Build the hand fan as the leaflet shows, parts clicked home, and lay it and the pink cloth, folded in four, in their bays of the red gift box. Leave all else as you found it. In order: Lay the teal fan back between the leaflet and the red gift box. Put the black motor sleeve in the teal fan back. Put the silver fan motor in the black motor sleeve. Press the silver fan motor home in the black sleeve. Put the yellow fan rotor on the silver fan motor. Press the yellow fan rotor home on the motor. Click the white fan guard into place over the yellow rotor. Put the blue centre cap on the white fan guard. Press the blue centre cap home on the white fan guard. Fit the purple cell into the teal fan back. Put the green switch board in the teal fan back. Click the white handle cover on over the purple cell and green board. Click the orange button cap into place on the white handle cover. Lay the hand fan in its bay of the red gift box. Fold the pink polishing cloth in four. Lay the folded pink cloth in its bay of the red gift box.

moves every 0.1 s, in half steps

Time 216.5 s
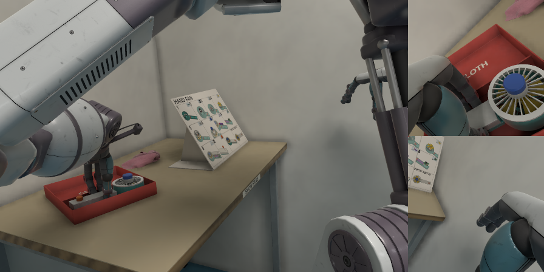C512 R631544523487594531465466588119t521486652i530630654m506630654e682546385 L414580459499600500564500423032t521470653i529417655m506417654e421514324

L500508500
L500508500
L500510500e500500500
L500512500
L499514498
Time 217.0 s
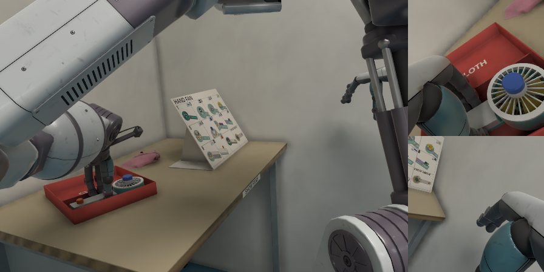C512 R631543523487594532465466587119t521486652i530630654m506630654e682546385 L414582459499600500564500423032t521470653i529417655m506417654e422514324

L500500500
L500498500t502479495
hold
hold
hold
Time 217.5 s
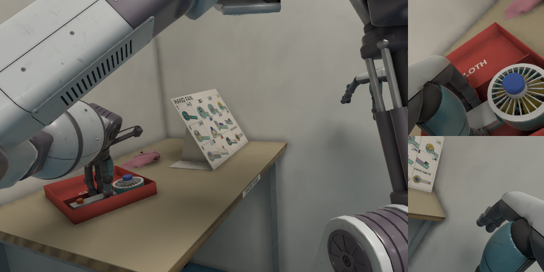C512 R631544523487594531465466588119t521486652i530630654m506630654e682546385 L414581459500600500564500423032t521470653i529417655m506417654e422514324

hold
Lt502477494i500515496
L500502500t502484496i500510497m500505498
Lt500495499i500503499m500502499
Lt500501500i500499500m500499500
hold
Lt500501500i500499500m500499500
Lm500499500
Lt500503500i500497500m500497500
L500500500m500497500
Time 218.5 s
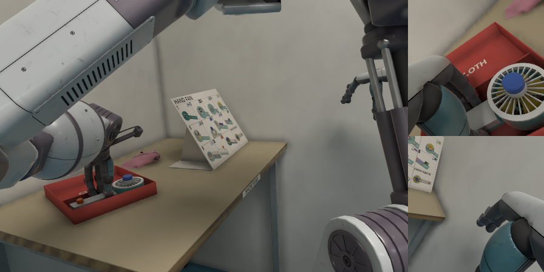C512 R631544523487594531465466588119t521486652i530630654m506630654e682546385 L414582459500600500564500423039t521473653i530413655m506414654e422515324

L500498500t500502500m500497500
L500490500t500499500m500497500
L500478500t500499500
L498462501
L499450506
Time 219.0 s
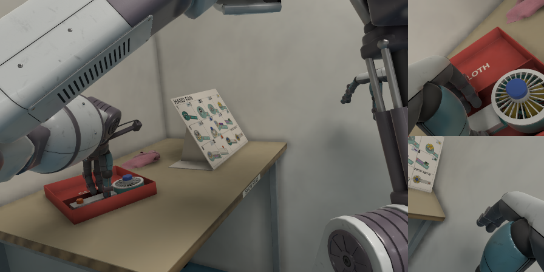C512 R631544523487594531465466587119t521486652i530630654m506630654e682546385 L414576459500600500564500424041t521473653i530412655m506411654e421513324

L499448521t500499500m500501500
L498452542500498500500t500501500i500498500m500499500
L496466569e463500572
L496480589e457500595
L497490599499500498500e457498605
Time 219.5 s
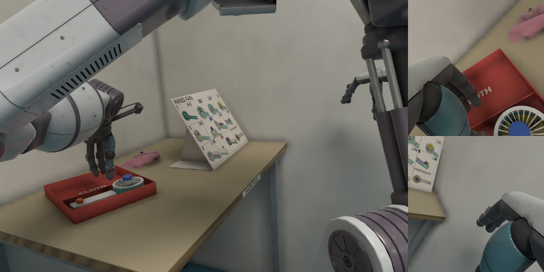C512 R631544523488594531465466588119t521486652i530630654m506630654e682546385 L413568474500600500565500424043t521474653i530410655m506410654e413512337

L495494601e476514603
L495496601502498499500e514560599
L496498605e547598603
L498500611e548588613
L496498615
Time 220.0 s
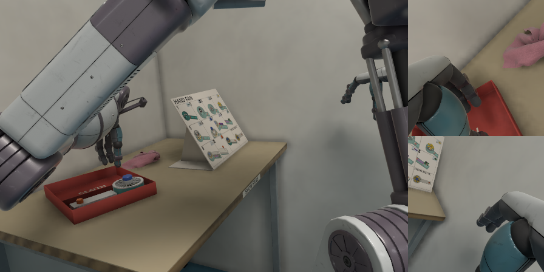C512 R631544523488594531465466588119t521486652i530630654m506630654e682546385 L412567498501600500566499425043t521474653i530410655m506410654e416526364

L495498616501498502500
L495502616
L495506613
L496512608
L497518596503498500500
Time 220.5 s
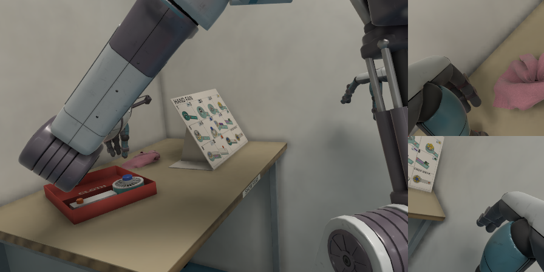C512 R631544523488594531465466588119t521486652i530630654m506630654e682546385 L411568530501600499567499425043t521474653i530410655m506410654e423532394

L497522584
L498522562
L498516540
L498512520
hold
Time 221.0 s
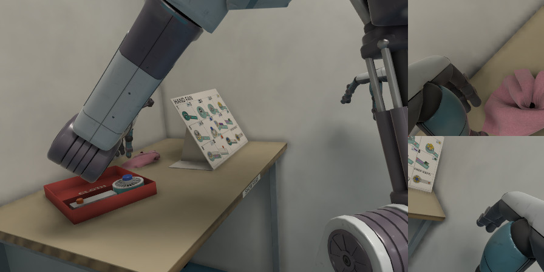C512 R631544523488594531465466588119t521486652i530630654m506630654e682546385 L410572542501600500567500426043t521474653i530410655m506410654e428533408

hold
hold
L500500500
hold
L501506504
L500512510501500502500
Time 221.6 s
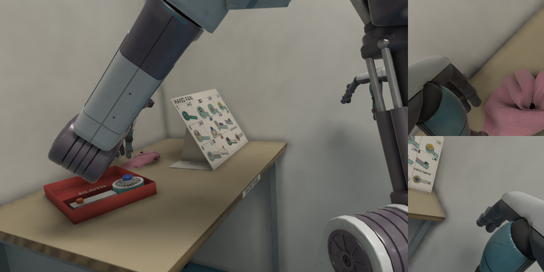C512 R631544523487594531465466587119t521486652i530630654m506630654e682546385 L410573542500600500567500426043t521474653i530410655m506410654e429534408

L501524517504500505500
L503530520505500506500
L504538518504500505500
L503538513502500503500
L499536506e506506501
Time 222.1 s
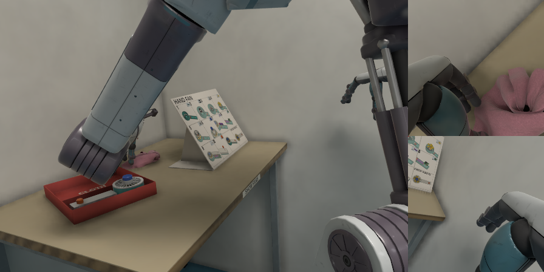C512 R631544523487594531465466588119t521486652i530630654m506630654e682546385 L411581547497600503567504426043t521474653i530410655m506410654e432536410

L500528500e502504496
L499518498e502502496
L500510500e503502498
hold
hold
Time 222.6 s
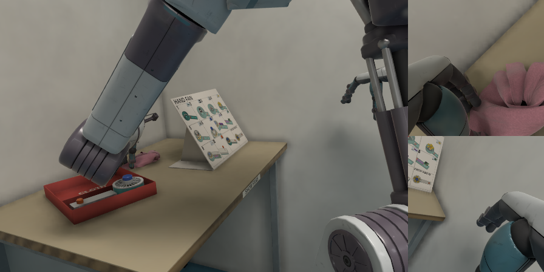C512 R631544523487594531465466587119t521486652i530630654m506630654e682546385 L411584547497600503567505426044t521474653i530410655m506410654e433536410

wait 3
L500504500
hold
L500506500i500501500
Lt500496500i500504500m500503500
Lt500495500i500505500m500505500
hold
Li500503500m500501500
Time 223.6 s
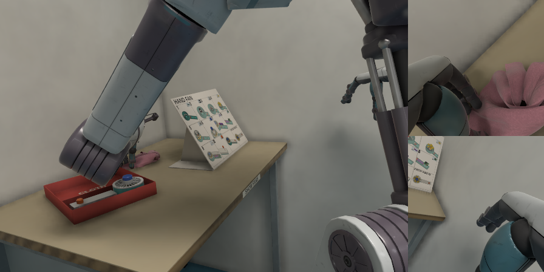C512 R631544523487594531465466587119t521486652i530630654m506630654e682546385 L411584546497600503567504426037t521473653i530415655m506415654e433536410

L498504501t501487498i500507498m500502499
Lt502480496i500512497m500505499
L498504501t502481495i500511497m500506498
Lt501488497i500508498m500505499
L500502500i500505499m500504499
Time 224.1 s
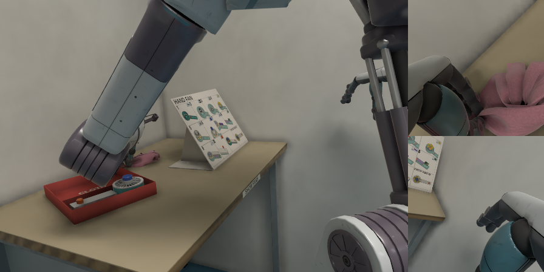C512 R631543523487594531465466587119t521486652i530630654m506630654e682546385 L411585547497600503567505426006t523451649i530429651m506421652e433537410

L500504500t500496500m500503500
R500500500 L500506500t500496500i500503500m500504500
L500508500i500504500
Lt500499500i500503500
Lt499502501i500501501m500501501
L500508500t499504502i500500501
Lt499505502i500499501m500500501
L500508500500500500500t500499500i500503499m500502500
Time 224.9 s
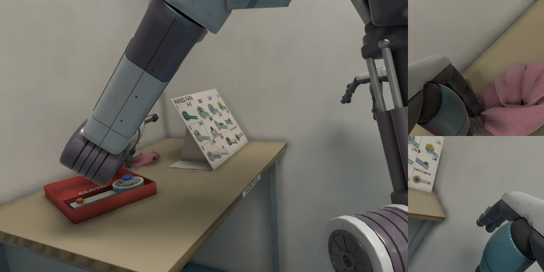C512 R631543523487594531465466587119t521486652i530630654m506630654e682546385 L411585547496600504567505426002t523450650i530430653m506426653e433537410

Lt500493498i500507498m500504499
L502506499t500491497i500508497
Lm500503499
Li500509497m500503499
Lt501491497
hold
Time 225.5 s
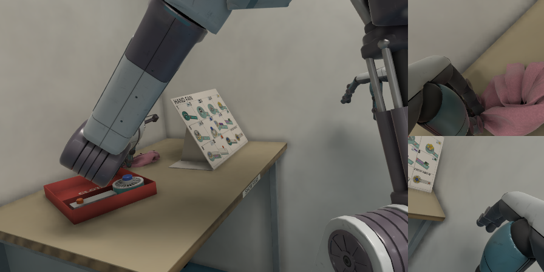C512 R631543523487594531465466587119t521486652i530630654m506630654e682546385 L411585547496600504567505426000t522449650i530431653m506432652e433537410

Li499509497
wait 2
Lt501490497
L500500500t501491497
Lt500493498i500508498m500500501
L497498500t500494499i500508498
L499498498t500495499i500507498
L499498498
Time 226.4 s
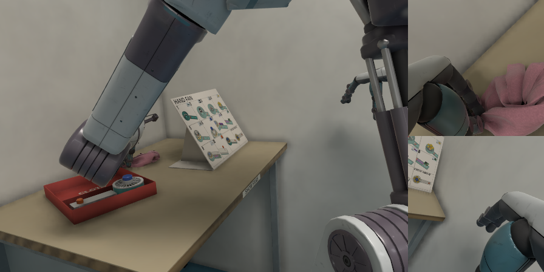C512 R631543523487594531465466587119t521486652i530630654m506630654e682546385 L410584547496600504567505426000t522450651i530431654m506431653e433537410

L500498500m500501500
L500494500
L500486500
L500476500
L500460500
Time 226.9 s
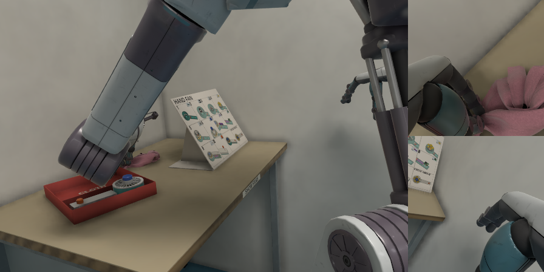C512 R631543523487594531465466587119t521486652i530630654m506630654e682546385 L411582547496600504567505426000t522450651i530431654m506432653e432536410

L502446499
L507430492500502500500t500496499
L515422483499504498500
L527414469499508498500
L535412460499510498500e467478475
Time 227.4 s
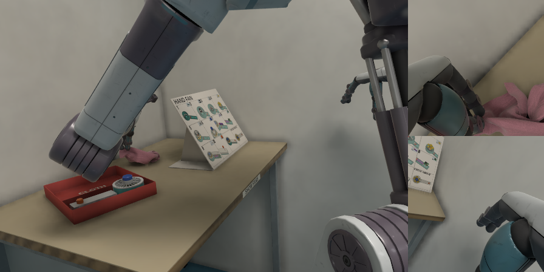C512 R631543523487594531465466587119t521486652i530630654m506630654e682546385 L413564544497600504565505424000t522450651i530431654m506432653e428533408

L542410449497512500500
L546408446497514500500
L550406443496516498500
L550408443498516497500
L550406443498514497500
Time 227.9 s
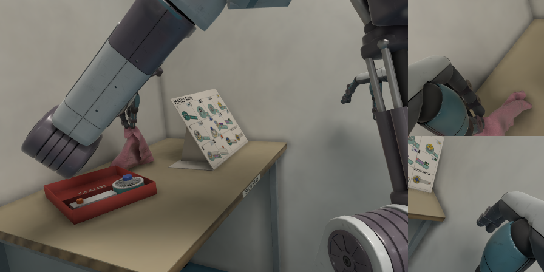C512 R631543523487594532465466587119t521486652i530630654m506630654e682546385 L425541530497600504556505417000t522450651i530431654m506432653e420527400

L550408443496516498500
L550406443496516498500
L551408445496516498500e473466498
L551408445496514498500
L548406445496514498500
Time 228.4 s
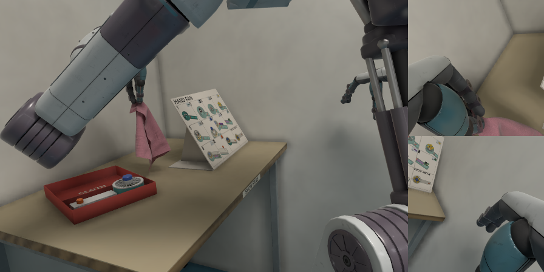C512 R631543523487594532465466587119t521486652i530630654m506630654e682546385 L437517516498600502544503410000t522450651i530431654m506432653e414520398

L550406443495514497500
L548404445496516498500e464446513
L551406445496516498500e442408500
L552408446496514498500e430380492
L558418454498512497500e439378497
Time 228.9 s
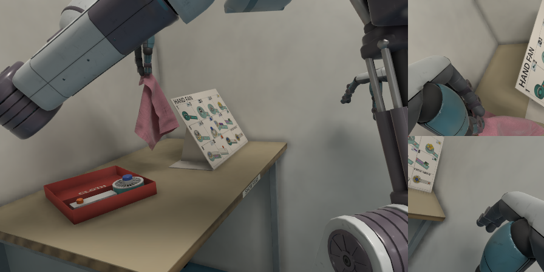C512 R631543523487594532465466587119t521486652i530630654m506630654e682546385 L450494502498600501533501405000t522450651i530431654m506432653e403502399

L567438468498510497500e456392509
L581468490498508497500e476418534
L594488510e499452564
L605512524e515472587
L612518532500498497500e525476600
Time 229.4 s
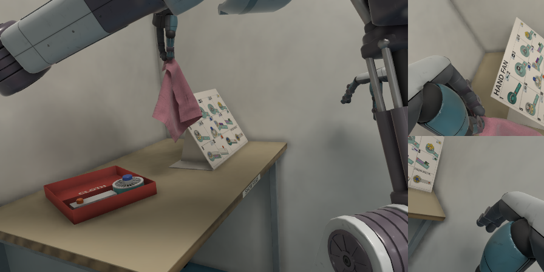C512 R631543523488594531465466588119t521486652i530630654m506630654e682546385 L471486500499600500528500404000t522450651i530431654m506432653e399485411

L613526534e533476604
L613524534e537468603
L613524534e539456602
L613524534500498497500e543446601
L612526532e551452600
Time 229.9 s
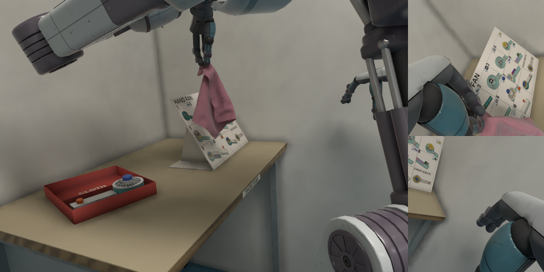C512 R631544523488594531465466588119t521486652i530630654m506630654e682546385 L500493508500600499529500404000t522450651i530431654m506432653e408475437

L606528531500498500500e556460594
L592542527500498500500e557488580
L576548522e553514558
L554564514e539536533
L536560510e526536517
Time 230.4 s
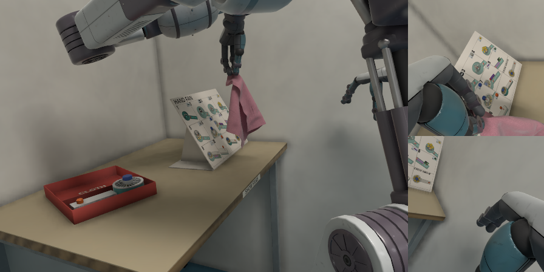C512 R631544523488594531465466588119t521486652i530630654m506630654e682546385 L521504515499600499531500405000t522450651i530431654m506432653e422474456

L519550505
L511534504
L504516502
hold
hold
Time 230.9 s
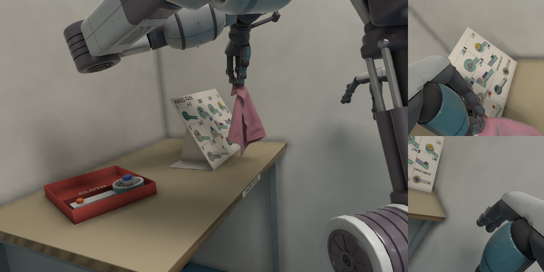C512 R631543523487594531465466587119t521486652i530630654m506630654e682546385 L524512516500600500531500405000t522450651i530431654m506432653e424478456

hold
hold
hold
hold
hold
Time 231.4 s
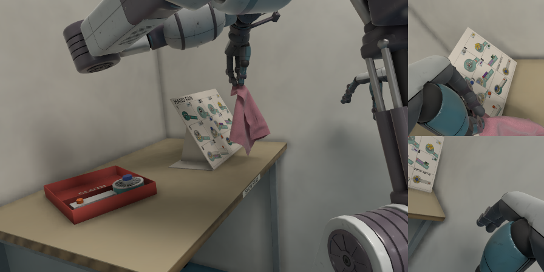C512 R631543523487594531465466588119t521486652i530630654m506630654e682546385 L524511516500600500531500405000t522450651i530431654m506432653e424478456

hold
hold
hold
hold
hold
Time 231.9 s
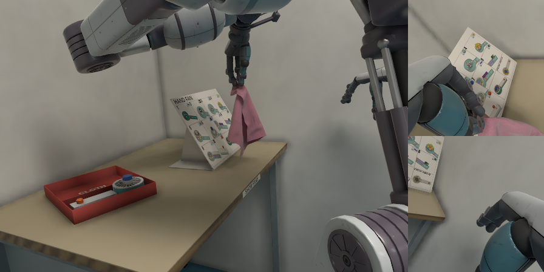C512 R631543523487594531465466588119t521486652i530630654m506630654e682546385 L524511516500600500531500405000t522450651i530431654m506432653e424478456

hold
hold
hold
hold
hold
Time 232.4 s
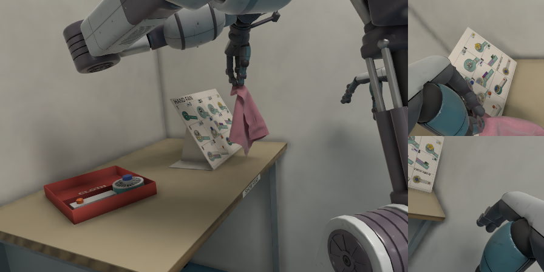C512 R631543523487594531465466588119t521486652i530630654m506630654e682546385 L524511516500600500531500405000t522450651i530431654m506432653e424478456

hold
hold
hold
hold
hold
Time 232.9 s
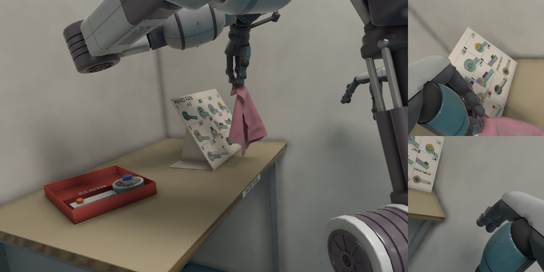C512 R631543523487594531465466588119t521486652i530630654m506630654e682546385 L524511516500600500531500405000t522450651i530431654m506432653e424478456

hold
hold
hold
hold
hold
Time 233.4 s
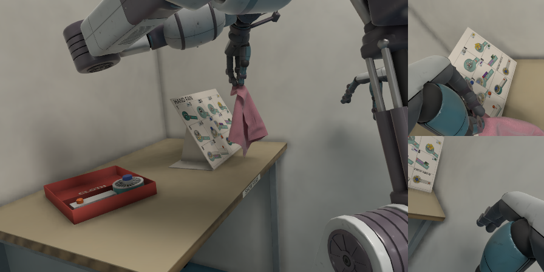C512 R631543523487594531465466587119t521486652i530630654m506630654e682546385 L524511516500600500531500405000t522450651i530431654m506432653e424478456

hold
hold
hold
hold
hold
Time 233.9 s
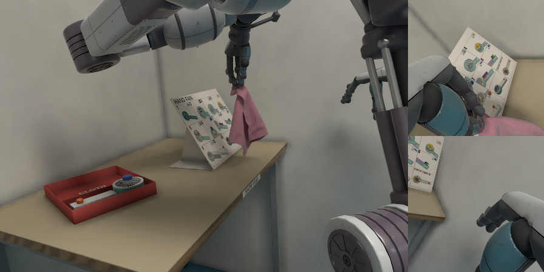C512 R631543523487594531465466588119t521486652i530630654m506630654e682546385 L524511516500600500531500405000t522450651i530431654m506432653e424478456

hold
hold
hold
hold
hold
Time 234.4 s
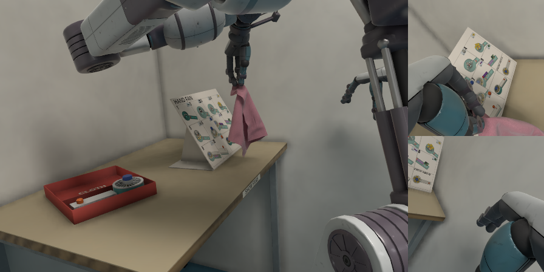C512 R631543523487594531465466588119t521486652i530630654m506630654e682546385 L524511516500600500531500405000t522450651i530431654m506432653e424478456

hold
hold
hold
hold
hold
